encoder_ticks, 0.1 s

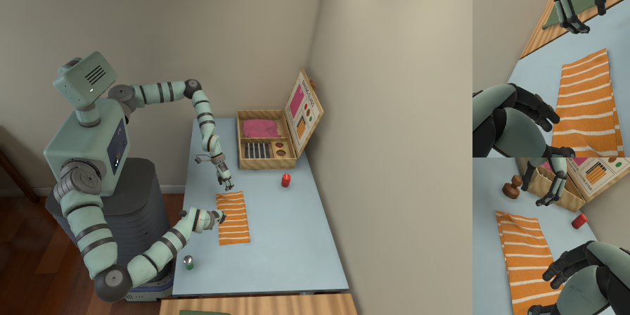R joints 45 67 -52 114 83 -52 24, 460 -184 104, -3 8 -100, 70 71 3, 31, tips 12 17 104, 18 61 105, 3 61 105. L joints 86 45 -95 101 66 -37 56, 493 16 101, -1 -6 -100, -66 75 -4, 31, tips 13 -18 105, 18 -61 105, 3 -62 106. Torso joints 258. Base. Camera 512 -771 1042, 3 72 -70, 100 -2 2
2565,2816,1459,3348,2989,1454,2326,31,12,17,104,18,61,105,3,61,105,3029,2562,970,3202,2797,1623,2688,31,13,-18,105,18,-61,105,3,-62,106,258,0,0,2048

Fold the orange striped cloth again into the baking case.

2603,2800,1446,3311,3105,1434,2187,35,13,15,104,18,62,105,3,63,105,3082,2538,930,3142,2936,1687,2502,35,13,-16,105,18,-62,105,3,-63,106,257,0,0,2048
